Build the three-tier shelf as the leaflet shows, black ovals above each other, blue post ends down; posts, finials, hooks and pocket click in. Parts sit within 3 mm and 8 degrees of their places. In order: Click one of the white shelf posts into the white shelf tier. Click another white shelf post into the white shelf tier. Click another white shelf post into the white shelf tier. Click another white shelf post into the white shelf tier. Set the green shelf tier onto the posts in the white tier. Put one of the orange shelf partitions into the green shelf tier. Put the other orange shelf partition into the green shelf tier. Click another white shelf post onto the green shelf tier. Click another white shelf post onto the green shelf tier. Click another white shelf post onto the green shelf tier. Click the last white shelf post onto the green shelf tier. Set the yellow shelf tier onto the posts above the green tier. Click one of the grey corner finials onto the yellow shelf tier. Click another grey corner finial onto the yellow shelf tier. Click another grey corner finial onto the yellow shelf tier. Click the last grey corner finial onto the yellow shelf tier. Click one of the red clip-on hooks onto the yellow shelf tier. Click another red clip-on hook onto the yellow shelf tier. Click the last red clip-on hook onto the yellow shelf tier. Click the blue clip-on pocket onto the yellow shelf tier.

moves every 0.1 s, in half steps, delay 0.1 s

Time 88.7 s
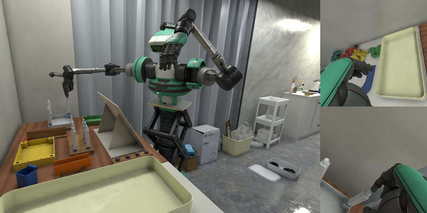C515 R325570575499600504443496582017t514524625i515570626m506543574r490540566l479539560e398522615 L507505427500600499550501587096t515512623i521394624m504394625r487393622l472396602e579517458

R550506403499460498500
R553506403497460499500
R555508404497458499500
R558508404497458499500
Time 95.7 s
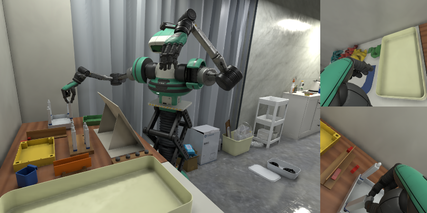C515 R350571535501600500414500448000t515535624i516557625m506545563r490543556l478542551e407541623 L507505427500600499550501587096t515512623i521394624m504394625r487393622l472396602e579517458

hold
R501502502501494502500
R502508503502488503500
R502512503502486503500
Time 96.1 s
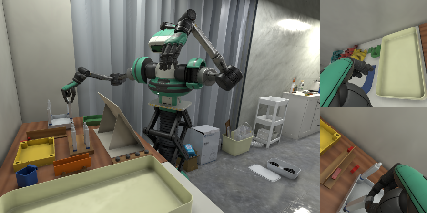C515 R350571535500600501415500447000t515535624i516557625m506545563r490543556l478542551e407541623 L507505427500600499550501587096t515512623i521394624m504394625r487393622l472396602e579517458

R501516502
R501518502
R500520500
R500514500
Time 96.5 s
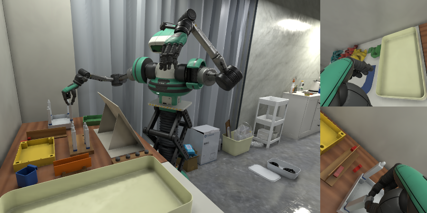C515 R351575535499600501418500442000t515535624i516557625m506545563r490543556l478542551e408543624 L507505427500600499550501587096t515512623i521394624m504394625r487393622l472396602e579517458

hold
hold
hold
R500508500
R500520500
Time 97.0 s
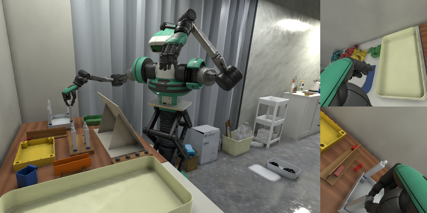C515 R351577535499600501418500442000t515535624i516557625m506545563r490543556l478542551e408543624 L507505427500600499550501587096t515512623i521394624m504394625r487393622l472396602e579517458

R501526502
R501530502
R501530502
R501528502501500497500
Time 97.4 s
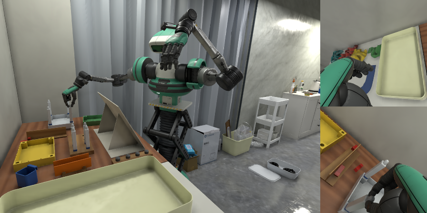C515 R351578535497600501418498442000t515536624i516557625m506545563r490543556l478542551e409544624 L508505427500600499550501587096t515512623i521394624m504394625r487393622l472396602e579517458

hold
hold
hold
R499516503
R499506503
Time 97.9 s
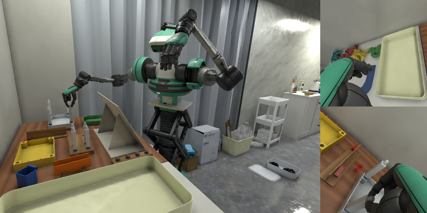C515 R351578535497600500418497442000t515536624i516557625m506545563r490543556l478542551e409544624 L508505427500600499550501587096t515512623i521394624m504394625r487393622l472396602e579517458

R500496500
R500490500
hold
hold
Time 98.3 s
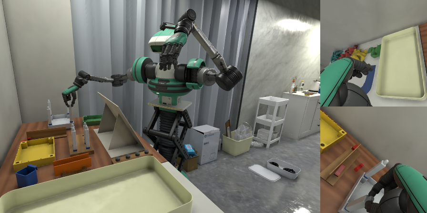C515 R351578535499600501418500442000t515535624i516557625m506545563r490543556l478542551e409544624 L507505427500600499550501587096t515512623i521394624m504394625r487393622l472396602e579517458

R503494501
hold
hold
hold
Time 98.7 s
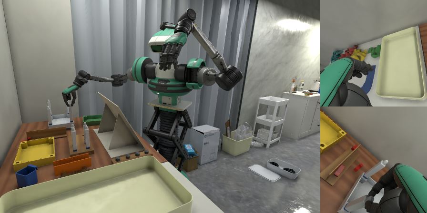C515 R351577535499600501418499442000t515536624i516557625m506545563r490543556l478542551e409544624 L507505427500600499550501587096t515512623i521394624m504394625r487393622l472396602e579517458

R500504500t503525490i505475489m500500501r500500501
R500508500t503524490i505476489
R500508500t501508497i502492497r500499500
Rt500499500i500501500m500500499r500500499
Rt500499500i500502500m500500499
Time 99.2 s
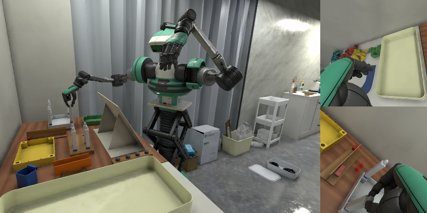C515 R351578535498600501418499442000t515535624i516556625m506545563r490543556l478542551e409544624 L508505427500600499550501587096t515512623i521394624m504394625r487393622l472396602e579517458

Rt500498500i499503500
Rt500498500i499503500
Rt500495500i499507500m500500502r500500501l500499501
Rt500489500i499510500r500497503l501498503
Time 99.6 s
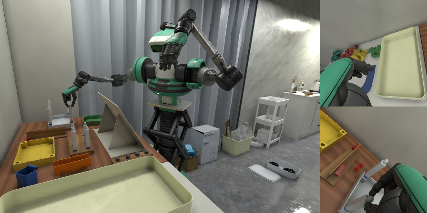C515 R351578535499600501418499442004t515532624i516559625m506545563r490543556l478541551e409544624 L507505427500600499550501587096t515512623i521394624m504394625r487393622l472396602e579517458

Rt500491500m500499507r500498506l500498505
Rt500496500m500499504r500499504l500499503
Rm500499507r500500503l500500502
Rm500500505r500500502l501500502
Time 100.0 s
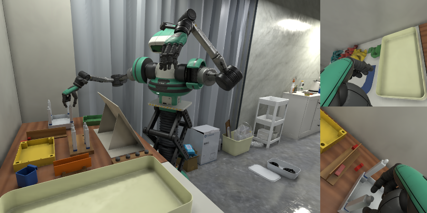C515 R351578535499600501418499442018t515523624i515569625m506544567r490541560l478539555e409544624 L507505427500600499550501587096t515512623i521394624m504394625r487393622l472396602e579517458

Rm500500505
Rr500500502
Rm500500502r500500502l500500502
hold
Rr500500502l500500502
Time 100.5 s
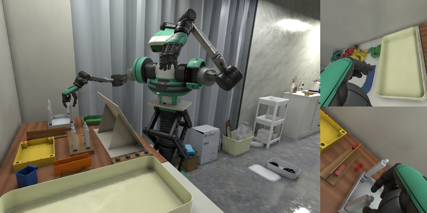C515 R351578535499600501418499442017t515524624i515570625m506543574r490541564l479539558e409544624 L507505427500600499550501587096t515512623i521394624m504394625r487393622l472396602e579517458

hold
R500486500
R500464500
R500450500
R500450500
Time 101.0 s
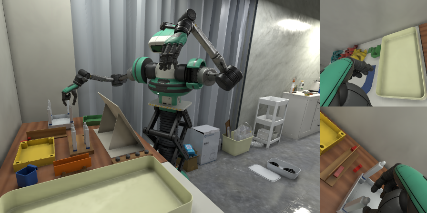C515 R350574535498600501418499442017t515524624i515570625m506543574r490541565l479539559e408543624 L507505427500600499550501587096t515512623i521394624m504394625r487393622l472396602e579517458

R500464500
R500482500
hold
hold
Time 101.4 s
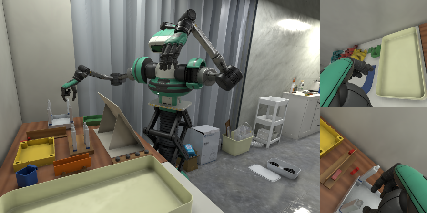C515 R351568535499600501418499442017t515524624i515570625m506543574r490541565l479539559e407541623 L507505427500600499550501587096t515512623i521394624m504394625r487393622l472396602e579517458

hold
Rt500496501i500505501m499500504r500499502
Rt500485502i501517502m499504521r500497512l501498505
Rt500473501i503526501m498526543r498512541l501500525
Rt500469498i503528498m498549545r496544554l497523546
Rt500477497i505520497m499558529r496562543l491557540
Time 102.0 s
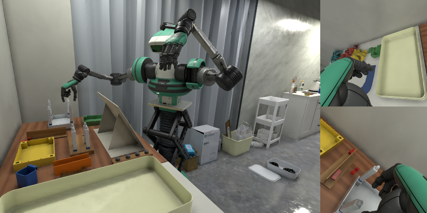C515 R351568535499600501418499442040t515511627i516586628m505547596r490538581l480537567e407541623 L507505427500600499550501587096t515512623i521394624m504394625r487393622l472396602e579517458

Rt500488497m500535510r499551517l491560520
Rm500520500r501527501l495543498
Rr501513497l501516494
Rl501508496
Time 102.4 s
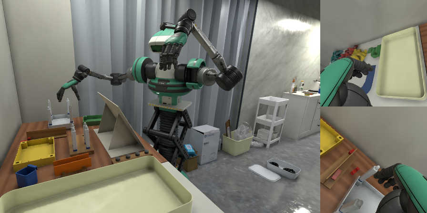C515 R351568535499600501418499442096t515488623i520604625m504601626r487599623l471597606e407541623 L507505427500600499550501587096t515512623i521394624m504394625r487393622l472396602e579517458

B500500498
B502499489
B507496473
B511494455
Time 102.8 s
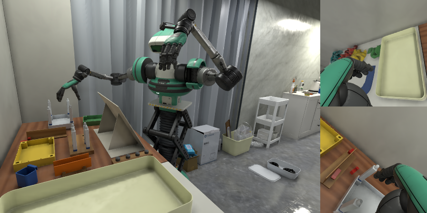C515 R350568537499600501418499443096t515488623i521604625m504606625r487607621l472603603e407541624 L506505427500600499551501586096t515512623i521394624m504394625r487393622l472396602e578517457

B514492441
B515491436
B515491438
B512493448
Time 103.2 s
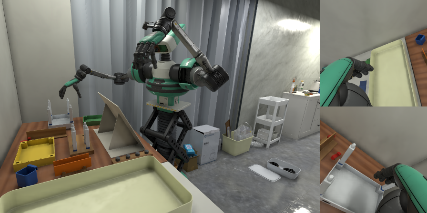C515 R342568559499600501410499456096t515488623i521604625m504606625r487607621l472604603e412541637 L480506427500600499563501578096t515512623i521394624m504394625r487393622l472396602e556517447

R504496501 B508496464
B504498484
hold
hold
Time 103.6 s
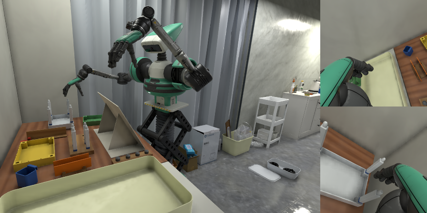C515 R339568576499600501406500466096t515488623i521604625m504606625r487607621l472604603e417541646 L462505430500600499571500571096t515512623i521394624m504394625r487393622l472396602e539517441

hold
hold
R502502501500502500500i501500500m500499500r500499500l500499501
R519504503501510498500t500506501i500494500m500493500r500493500l500495503
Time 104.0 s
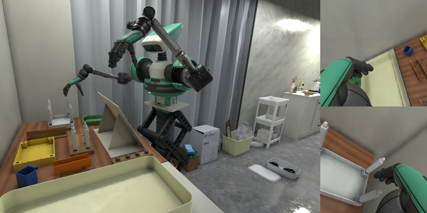C515 R339568576499600501406499466096t515488623i521604625m504606625r487607621l472604603e417541646 L462505430500600499571501571096t515512623i521394624m504394625r487393622l472396602e539517441

R539508504500518497500t500511501i500489500m500488500r500488500l500491505
R550518490501528496500t500513501i500489500m500487500r500487500
R553528472501536493500t500513500i500489500m500487500r500487500l501491504
R541534446501540493500t500512500i500487500m500488500r500487500l501491503
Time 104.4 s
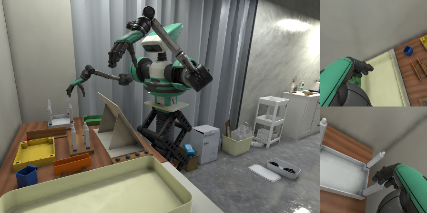C515 R346570576501600501403501477081t515498624i521593625m504595625r487596621l472596607e419544646 L462505430500600499571501571096t515512623i521394624m504394625r487393622l472396602e539517441

R526536433499538492500t500513500i500488500m500488500r500487500l501491502
R514532441500534494500t500513500i500488500m500488500r500488500l500488501
R506528456500530494500t500511500i500488500m500488500r500488500l500489500e438340458
R506526465498528496500t500510500i500488500m500488500r500488500l500490499e450340439
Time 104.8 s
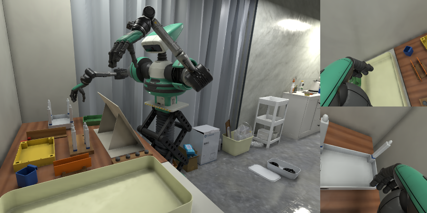C515 R352577564506600501400506503052t515513624i521579625m504580625r488580621l473584610e408528642 L462505429500600499571501571096t515512623i521394624m504394625r487393622l472396602e540517441

R515538473497530495500t500509500i500495500m500495500r500495500l500491499e462382431
R528552482495534493500t500504500i500496500m500495500r500496500l500496500e473438443
R535556511497538495500t500503500m500497500r500498500l500496500e486484473
R538546535497540495500m500499500e501522508
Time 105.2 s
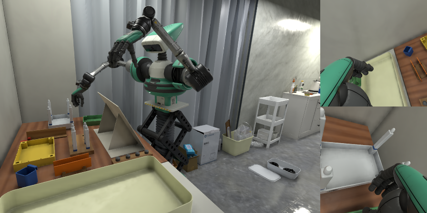C515 R355584559509600499403509521032t515523624i521569625m504570625r488570621l473573609e400503630 L462505430500600499571501571096t515512623i521394624m504394625r487393622l472396602e540516441

R540538555495540493500t501511497i500493498m500497499
R542534565495540493500t500501500i500499500m500500501
R544530566495540493500t500508498i500496499m500497499e545620570
R543528563495540493500t499496501i500504501m500500501e565642566
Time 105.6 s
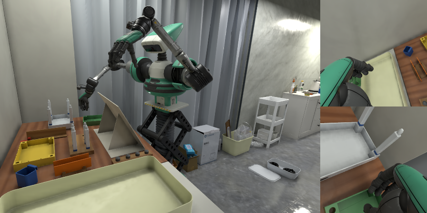C515 R364594568513599493415514550020t516530623i521564624m504567625r488568621l473570609e403512636 L462505429500600499571501571096t515512623i521394624m504394625r487393622l472396602e540517441

R540526568495540493500e577630555
R538524569497540495500e577598542
R537522571497540495500
R538520569497540495500e571546531
